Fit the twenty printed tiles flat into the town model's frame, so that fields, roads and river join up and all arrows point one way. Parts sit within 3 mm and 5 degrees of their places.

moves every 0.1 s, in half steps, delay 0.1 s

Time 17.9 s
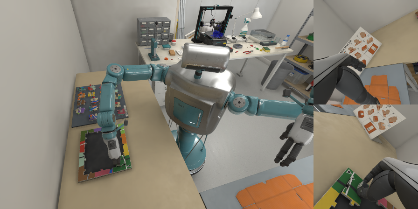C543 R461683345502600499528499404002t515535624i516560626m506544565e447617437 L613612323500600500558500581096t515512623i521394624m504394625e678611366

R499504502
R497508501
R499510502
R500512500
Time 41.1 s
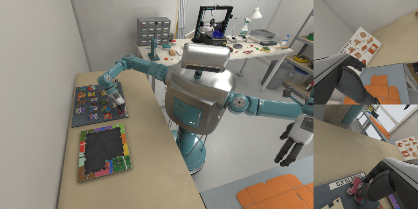C543 R449686436500600500575500433004t515532625i516558626m506544574e455638515 L613612323500600500558500581096t515512623i521394624m504394625e677611366

Rt501509498i501492498m500500497
Rm500500497
Re501512498
Ri501491497m500500497e503522499
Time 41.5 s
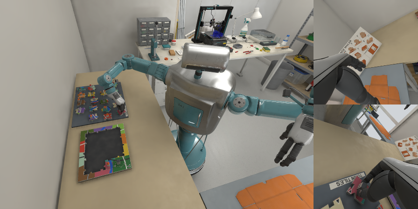C543 R449686436500600500575500433003t515533625i516558626m506544570e455639515 L613612323500600500558500581096t515512623i521394624m504394625e677611366

Re502524496
Rm500500497e504528497
Re503530495
Rm500500497e504536493
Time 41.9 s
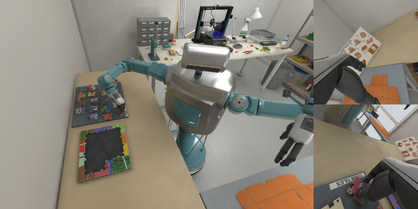C543 R449686436500600500575500433003t515533625i516558626m506544567e455643514 L613612323500600500558500581096t515512623i521394624m504394625e677611366

Re504542488
Re505548485
Re507552481
Re509556478
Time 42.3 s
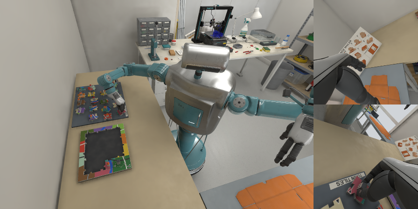C543 R449686436500600500575500433003t515533625i516558626m506544565e457655511 L613612323500600500558500581096t515512623i521394624m504394625e677611366

Re509558473
R500498500e509556469
R500480500
R500458500
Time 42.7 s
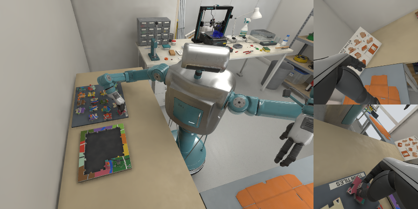C543 R449684436500600500575500433003t515533625i516558626m506544565e458665506 L613612323500600500558500581096t515512623i521394624m504394625e677611366

R501442494502506501500
R499440484500516500500
R497452462500532500500
R493466438498548499500
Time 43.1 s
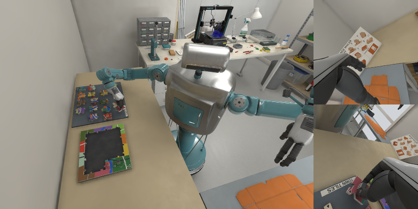C543 R448673432500600500566500425003t515533625i516558626m506544565e454658505 L613612323500600500558500581096t515512623i521394624m504394625e677611366

R491480417498560499500
R490492405498566499500
R490498401498566499500e473466466
R490500401498562499500e474510433
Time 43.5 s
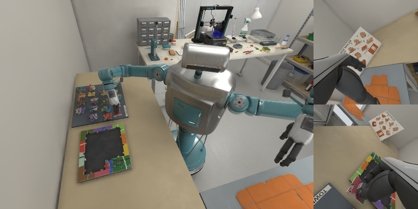C543 R446670413500600501526501403003t515533625i516558626m506544565e448649500 L613612323500600500558500581096t515512623i521394624m504394625e677611366

R489500393497562501500e477540405
R488502386497566501500e481546383
R490500383497568501500e490540369
R490500383497570501500 Le502496505
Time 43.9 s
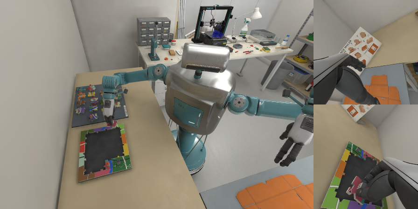C543 R444670390501600500479500402003t515533625i516558626m506544565e444657477 L613612323500600500558500581096t515512623i521394624m504394625e677611366

R488500382499570502500
R488500382499570502500
R491500381498570504500
R491502381498570504500
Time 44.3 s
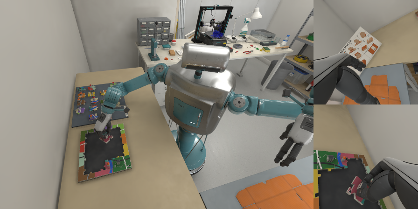C543 R441670369501600500438500421003t515533625i516558626m506544565e446659454 L613612323500600500558500581096t515512623i521394624m504394625e678611366

R491506385499568502500
R493514395499564502500
R494528414500554504500
R497542445500538504500
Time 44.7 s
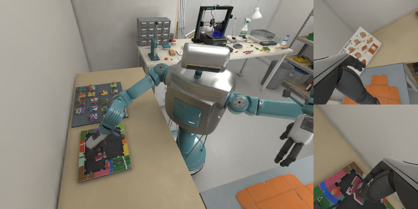C543 R439672346500600500409500459003t515533625i516558626m506544565e457654426 L613612323500600500558500581096t515512623i521394624m504394625e678611366

R498550472499522502500
R500550491
R501538498
R503520499
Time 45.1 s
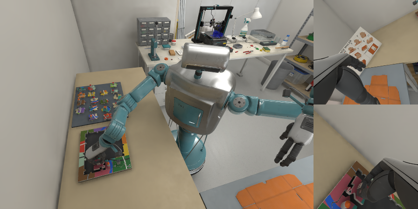C543 R438682340499600500404499472003t515533625i516558626m506544565e464654418 L613612323500600500558500581096t515512623i521394624m504394625e678611366

hold
hold
hold
hold
R498502499502500496500
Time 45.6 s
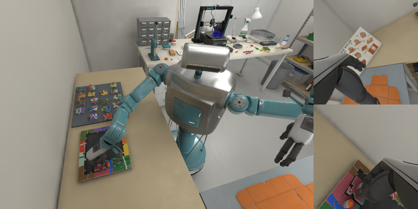C543 R439683340499600500404499472003t515533625i516558626m506544565e464656418 L613612323500600500558500581096t515512623i521394624m504394625e678611366

R498504499
R498506499
R500510500
R500512500
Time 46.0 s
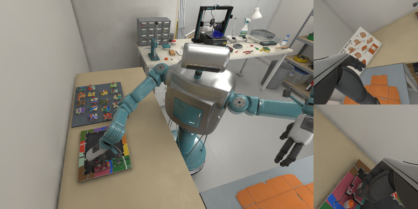C543 R439684340500600500404500472003t515533625i516558626m506544565e465656418 L613612323500600500558500581096t515512623i521394624m504394625e678611366

R500512500
R500512500
hold
hold
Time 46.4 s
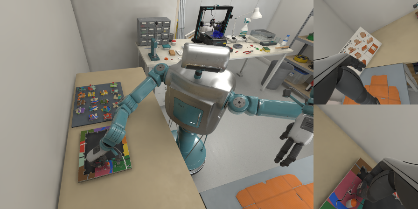C543 R439687340500600500404500472003t515533625i516558626m506544565e465657418 L613612323500600500558500581096t515512623i521394624m504394625e678611366

Rt500509497i501492498m500501500
hold
Rt500507498i501493498
R500502500t500503500i500497499
Rt500499501i500500499m500499500
Rt501499500i500501500
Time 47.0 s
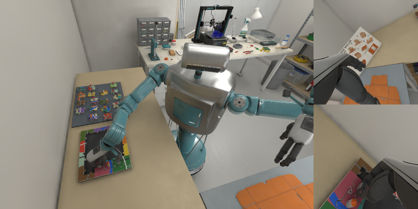C543 R439687340500600500404500472005t515532625i516559626m506545565e465657418 L613612323500600500558500581096t515512623i521394624m504394625e678611366

Rt501498500i500502500
Rt501498500i500502500
R500498500t500496500i499505500
R500478500t500496499i499507499m500499503
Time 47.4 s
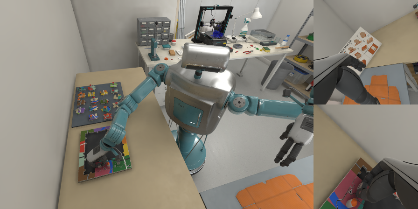C543 R439687340500600500404500472007t516530625i516561626m506544565e465657418 L613612323500600500558500581096t515512623i521394624m504394625e678611366

R499452502m500498504
R488432519t500499500i500502500m500500507e478470509
R474428543e462472526
R456446574
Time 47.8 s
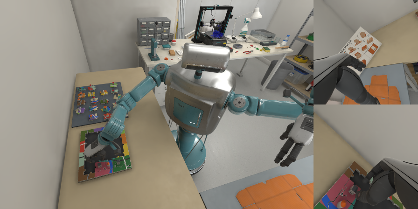C543 R436674344500600500404500472013t515527625i515567626m507543571e460652420 L614613323500600500558500581096t515512623i521394624m504394625e678611366

R443472599t500501500m500500502
R436492613m500500502
R433498614501498498500
R433500614
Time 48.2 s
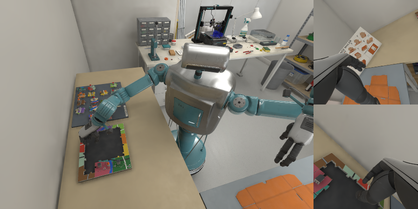C543 R425671364500600500404500472012t515527625i515566626m507543573e452655434 L613612323500600500558500581096t515512623i521394624m504394625e678611366

R433500614e464502610
R435500615
R436500613
R434500612
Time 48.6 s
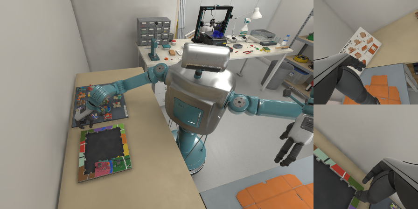C543 R411670389501600500404501471012t515527625i515566626m507543574e444656457 L613612323500600500558500581096t515512623i521394624m504394625e678611366

R433500614
R435500615
R435500615
R433500614e512452605
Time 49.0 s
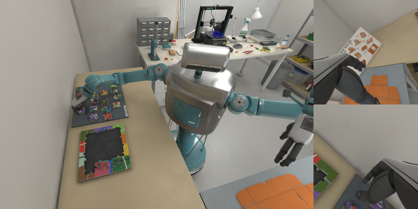C543 R395671416501600500404501471012t515527625i515566626m507543574e444651486 L613612323500600500558500581096t515512623i521394624m504394625e678611366

R433500614
R435500610
R438500608
R445502595499500502500e527372561 Le500500500
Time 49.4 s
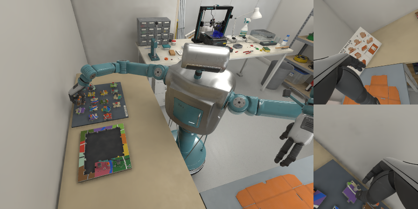C543 R383671437501600500404501471012t515527625i515566626m507543574e447641501 L613612323500600500558500581096t515512623i521394624m504394625e678611366

R451502583
R461508568
R471514548
R485512526
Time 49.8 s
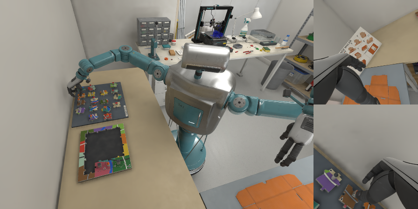C543 R374672454500600500404500471012t515527625i515566626m507543574e451621509 L614612323500600500558500581096t515512623i521394624m504394625e678611366

R495504509
hold
hold
R498524499500496500500
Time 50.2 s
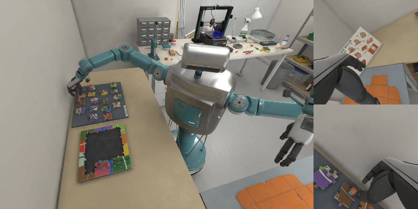C543 R372673456500600500404500471012t515527625i515566626m507543574e452620510 L613612323500600500558500581096t515512623i521394624m504394625e678611366

R496546500500492500500
R496552500
R498544499
R501534498
